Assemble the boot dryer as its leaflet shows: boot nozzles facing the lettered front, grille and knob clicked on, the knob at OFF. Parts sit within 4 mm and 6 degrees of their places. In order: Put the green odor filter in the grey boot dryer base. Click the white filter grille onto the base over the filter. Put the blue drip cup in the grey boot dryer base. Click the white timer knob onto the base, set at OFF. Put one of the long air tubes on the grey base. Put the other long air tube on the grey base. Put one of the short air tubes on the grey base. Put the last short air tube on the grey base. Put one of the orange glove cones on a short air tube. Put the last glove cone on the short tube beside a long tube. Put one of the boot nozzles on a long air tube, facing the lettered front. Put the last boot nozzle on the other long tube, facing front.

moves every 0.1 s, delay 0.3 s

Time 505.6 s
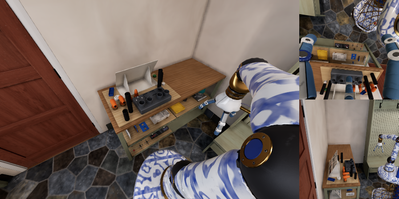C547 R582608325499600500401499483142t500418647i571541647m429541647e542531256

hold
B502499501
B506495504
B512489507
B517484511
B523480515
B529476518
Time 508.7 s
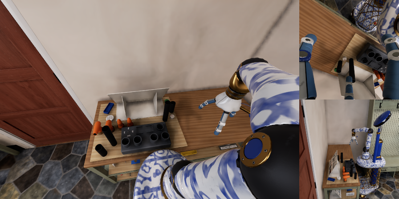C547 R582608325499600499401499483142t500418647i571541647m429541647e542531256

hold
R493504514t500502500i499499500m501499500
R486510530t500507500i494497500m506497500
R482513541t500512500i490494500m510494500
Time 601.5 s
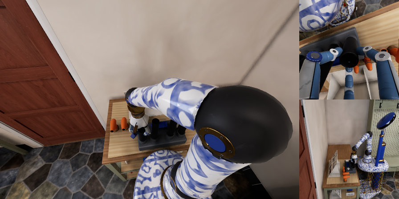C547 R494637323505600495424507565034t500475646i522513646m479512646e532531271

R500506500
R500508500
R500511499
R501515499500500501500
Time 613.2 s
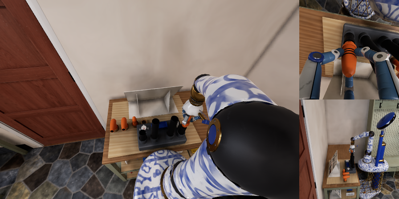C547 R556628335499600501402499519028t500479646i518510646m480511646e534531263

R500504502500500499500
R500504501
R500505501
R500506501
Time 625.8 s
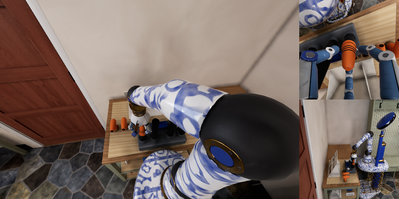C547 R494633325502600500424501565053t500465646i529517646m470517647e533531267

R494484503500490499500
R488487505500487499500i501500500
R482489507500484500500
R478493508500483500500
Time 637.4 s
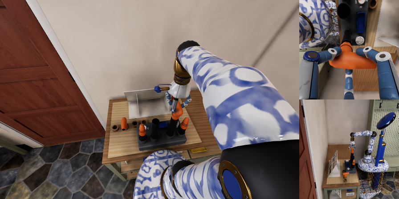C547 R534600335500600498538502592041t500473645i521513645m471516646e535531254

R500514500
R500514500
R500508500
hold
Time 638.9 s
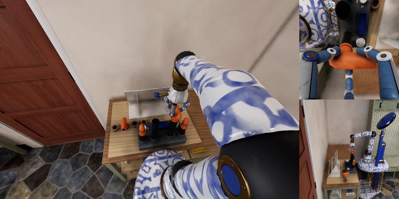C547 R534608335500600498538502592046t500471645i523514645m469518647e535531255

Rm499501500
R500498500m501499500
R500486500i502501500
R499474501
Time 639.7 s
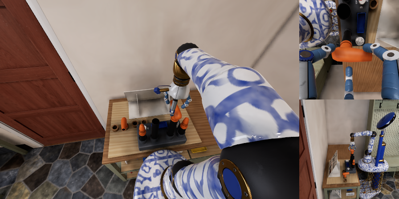C547 R533600335500600499538501592068t500458646i536521646m463521647e535531255

R452512516500507501500
R453519515500508501500
R457526514501509501500
R460533513501509501500
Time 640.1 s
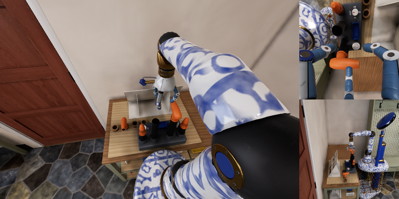C547 R517596340500600499544501590068t500458646i537521646m463521647e535531260

R463537512501508501500
R467539512501508501500
R469541511501509501500
R469543510501509501500
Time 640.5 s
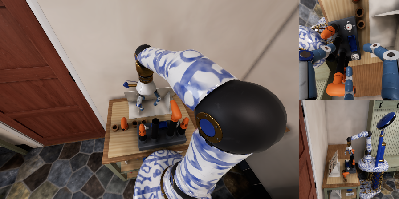C547 R498609346500600498555501583068t500458646i537521646m463521647e533531273

R469542510501509501500
R468541510501508501500
R466541510502508501500e485516536
R465540509502508501500
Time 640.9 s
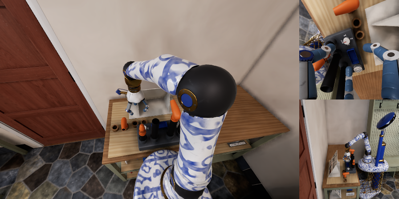C547 R485627351500600498566501575068t500458646i537521646m463521647e530534288

R465537510501507501500
R465534509501505501500
R470528508
R478520505
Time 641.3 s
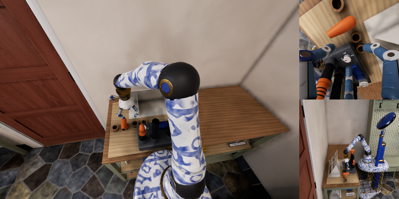C547 R470645356500600499575500566068t500458646i537521646m463521647e522541305

R489511503
R497504501
hold
R500499500500500500500
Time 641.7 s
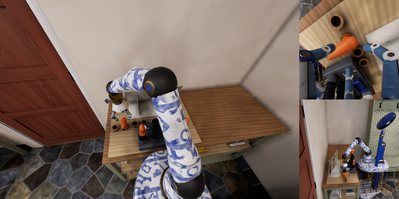C547 R458656359500600500577500564068t500458646i537521646m463521647e512550315

hold
hold
R500510501t500501500i498499500m502499500
R500521502t500503500i496498500m505497499
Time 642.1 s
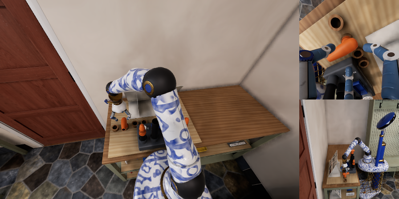C547 R458656359500600500577500564068t500458646i537521646m463521647e512550315

R500524502500501500500t500501500i498499500m502499500
R500522501t500504499i495497499m505497499
R500519500t500499500i501500500m499501500
R500515500t500499500
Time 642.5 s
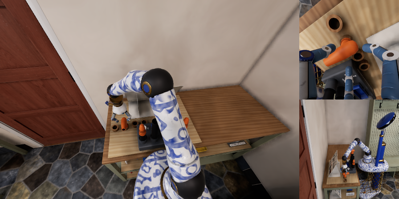C547 R458662359500600500577500563064t500460646i535520646m466520646e511552317

R500508499
R500502500
hold
hold
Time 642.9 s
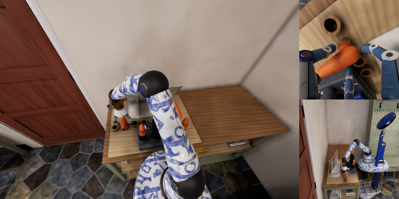C547 R458669359500600500578500563063t500460646i534519646m466520646e508556320

Rt500505500i495498500m504497500
Rt500510500i490495500m509495500
Rt500511500i490495500m510494500
Rt500511500i490494500m510494500
Rt500511500i491495500m510495500
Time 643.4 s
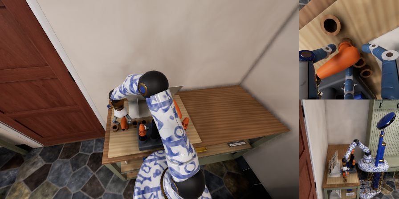C547 R458670360500600500578500563057t500464646i531518646m468518646e508556320

Rt500500499i497498499m502499499
Rt500503498i493496496m507496496
Rt500507496i487492493m512492493
Ri489494495m511493495
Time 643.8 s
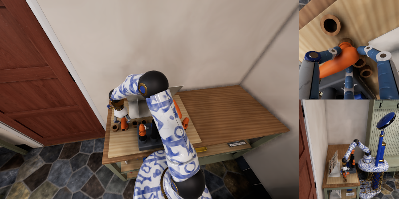C547 R458670360500600500578500563041t500473647i525515648m475515647e508556320

Ri491495496
Rm509494497
hold
Rm509494496
R500492500
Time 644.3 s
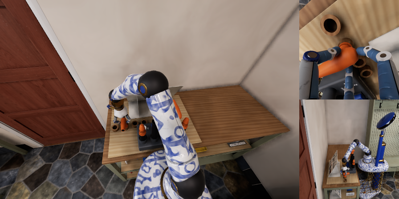C547 R458670360500600500578500563039t500472646i523513645m477513645e508556320

R500478500
R501471500500496500500
R501475499500489500500
R501479500500485500500
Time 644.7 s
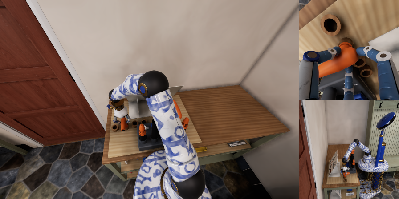C547 R458667360500600500578500563039t500472646i523513645m476513645e509554318

R501479500499483500500
R501478499499482499500
R501478499500482499500
R502479499500482500500t500509497i492494497m509493496e511495498
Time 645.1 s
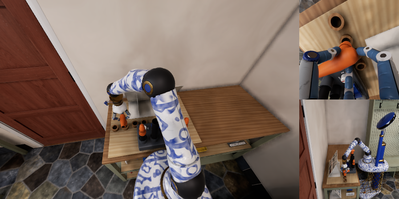C547 R458657360499600500568500573039t500472646i523513645m476513645e512551316

R503479498499482500500
R504478498499482500500
R504479497500482499500
R505480497500482499500
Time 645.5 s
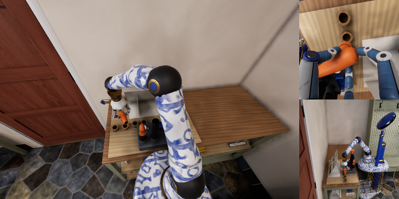C547 R458647359500600500545500589039t500472646i523513645m476513645e516548314

R506480496499482500500
R507480495499482500500
R508480494499482499500
R508481494500482499500
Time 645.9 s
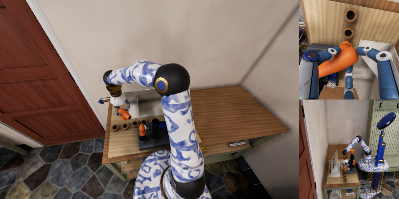C547 R460638358500600500518500598039t500472646i523513645m476513645e520545311

R509482494500482500500
R511482492499482500500
R511483492499482499500
R511484491500482499500
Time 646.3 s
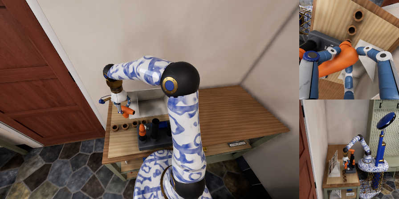C547 R464629355500600499490501599039t500472646i523513645m476513645e524542307

R511484491500482499500
R512484491499482499500i493494497m508492496
R512484491499482499500
R511484491500482499500
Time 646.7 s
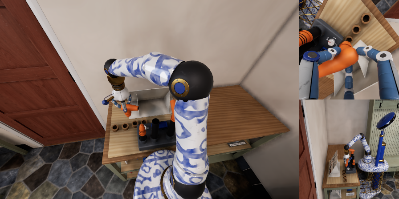C547 R468622352501600500462501593039t500472646i523513645m476513645e528538301

R511484490500482499500
R512484491499482499500
R511484491499482500500
R512484491500482499500
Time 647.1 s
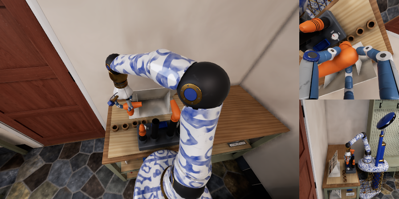C547 R473615348501600500438501578039t500471646i523512645m476513645e531535293

R512484491500482499500
R512485490499482499500
R513486490499482499500
R514486490500481499500
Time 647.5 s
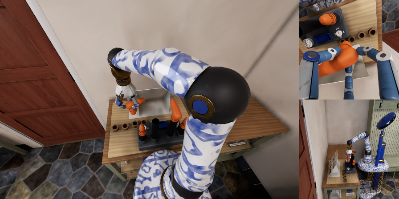C547 R479607344502600500418501558039t500471646i523512645m476513645e532532284

R515487490500482499500
R516488491500482499500
R516489491499481499500
R517490490499482499500e493501476
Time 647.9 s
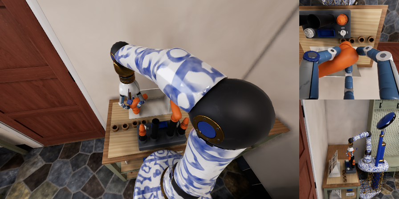C547 R484601339502600501405501532039t500471646i523512645m476513645e531531273

R518491490500482499500
R518493490500482499500
R519495490500482499500
R519496491500482499500t500510496i494494498
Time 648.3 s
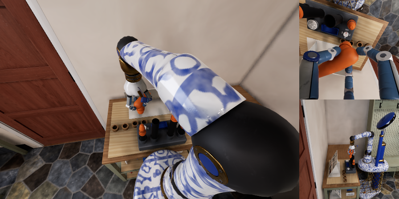C547 R492596335502600501400502504039t500471646i523512645m476513645e529531262

R519497490499482500500
R520499491499482499500
R520501491500482499500
R518504491500482499500
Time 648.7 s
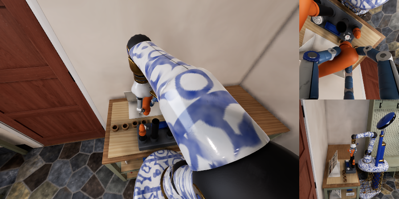C547 R500594331501600502403502476039t500472646i523512645m476513645e527532253

R517508492500482499500
R513510495500484499500
R507510497500487500500
R503508499500492500500
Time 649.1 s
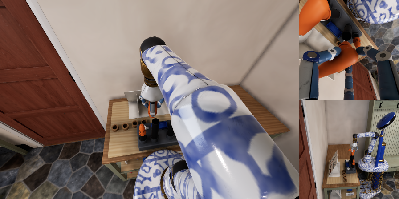C547 R508594327501600503413502450039t500472646i523512646m476513645e529533246

hold
hold
hold
R500504499501501500500
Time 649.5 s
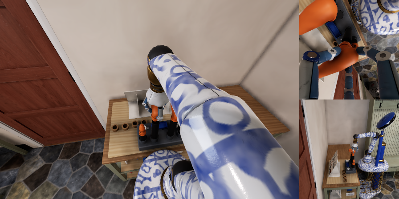C547 R512599325500600503425502434039t500472646i523512646m476513645e530534244

R501508497501502500500
R501508498
R500507500
R500509500
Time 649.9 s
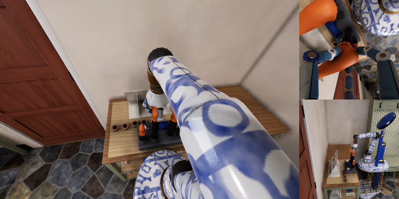C547 R512601324501600504424503435039t500472646i523512646m476513645e530534243

R500511499
R500513500i494495498m507492497e496500500
R500514501
R500509500
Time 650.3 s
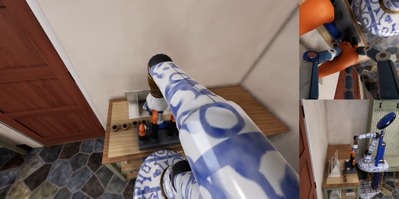C547 R512604324501600503424503435039t500472646i523512646m476513645e530534243

hold
hold
hold
Rt500508497i495496498m506493497
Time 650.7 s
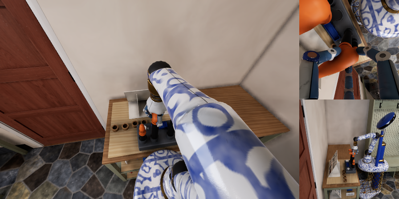C547 R512609324501600504424503435038t500472645i523512646m476513645e529534243

R500499500t500503499i498499499m502498499
Rt500499500i501500500m499500500
Rt500499500i501501500m499501500
Rt500498500i502501500m499501500
Rt500498500i502501500m498501500
Rt500494500i507504500m495503500
Rt500492500i508505500m493504500
Rt500494501i507505501m494504501
Rm496503501
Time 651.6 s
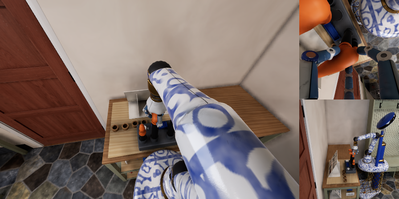C547 R512609324501600504424503435044t500469646i525514646m474514646e529534243

Rt500499501i502502501
Re510499502
Ri501500500e519498505
Re521497506
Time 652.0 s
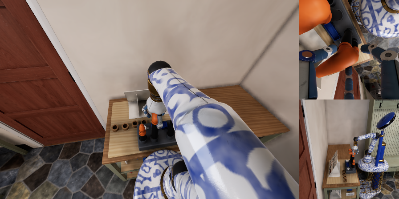C547 R512609324501600504424503435060t500462646i532519647m467518646e529534243

Re520498507
R500500501e519498507
Re519499507
Re519499507
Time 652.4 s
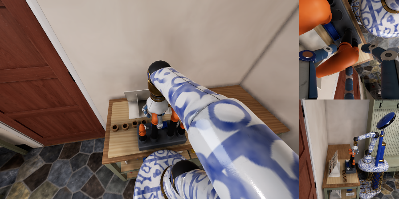C547 R512609324501600504424503435061t500461647i533519647m467519647e535533245

Re518500507
Re518500507
R500497500e517501507
R500485500e512501503
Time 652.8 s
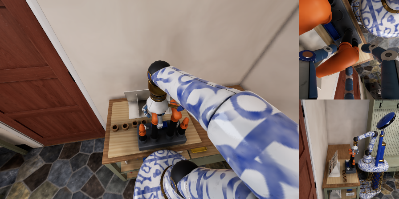C547 R512609324501600504424503435061t500461647i534519647m467519647e544533248

R500472500
R500464499
R501462497
R505465488
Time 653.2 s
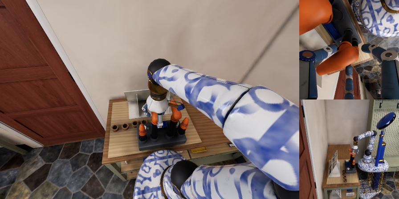C547 R512606324501600504424503435061t500461647i534519647m467519647e551533251

R509471477
R514482467
R516492461
R517496458
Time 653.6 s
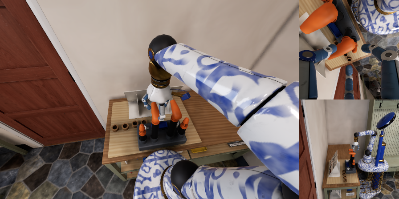C547 R514590322501600504424503435061t500461647i534519647m467519647e553534248

R517497459499500500500
R514497466e521518479
R510498474e521514490
R505500486e513507497
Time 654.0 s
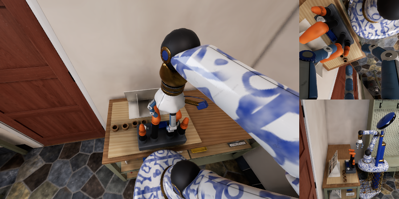C547 R520584306501600505424503435061t500461647i534519647m467519647e562541235

Re504501500
R500500500
hold
hold
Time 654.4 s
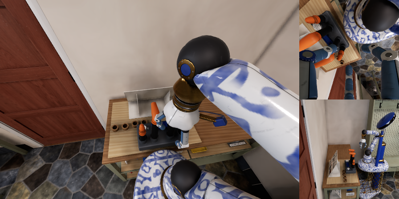C547 R525584295500600505424503435061t500461647i534519647m467519647e570547229

hold
hold
hold
hold
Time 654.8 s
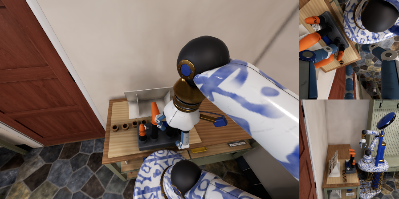C547 R525584294501600504424503435061t500461647i534519647m467519647e570547229

hold
hold
hold
hold
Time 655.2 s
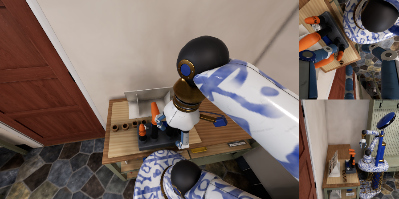C547 R525584294501600504424503435061t500461647i534519647m467519647e570547229

hold
hold
hold
hold
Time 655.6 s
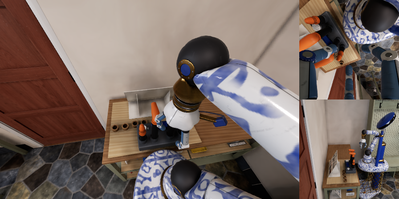C547 R525584294501600504424503435061t500461647i534519647m467519647e570547229

done
